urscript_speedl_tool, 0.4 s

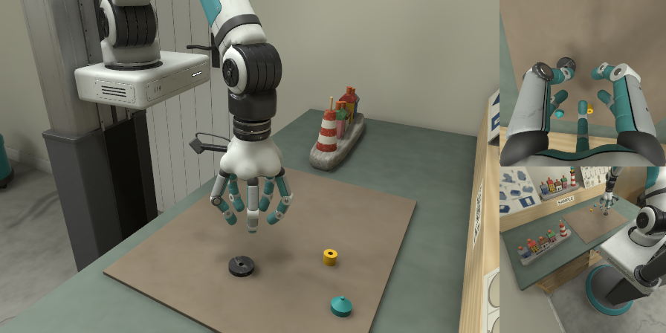R 5 370 563, 0 100 1, 94 -1 33, 55, tips 0 -35 147, 33 -11 147, 21 29 147, -21 28 147, -34 -11 147. Base. Camera 1292, 0 44 90, 100 -1 0

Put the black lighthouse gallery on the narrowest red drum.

speedl(in_tool([-0.062, -0.064, 0.042, 0.00, 0.00, 0.01]), a=5)
rq_move(167)
set_thumb([0.000, 0.000, 0.000])
set_index([0.000, 0.000, 0.000])
set_middle([0.000, 0.000, 0.000])
set_ring([0.000, 0.000, 0.000])
set_little([0.000, 0.000, 0.000])
set_base([0.000, 0.000, 0.000])
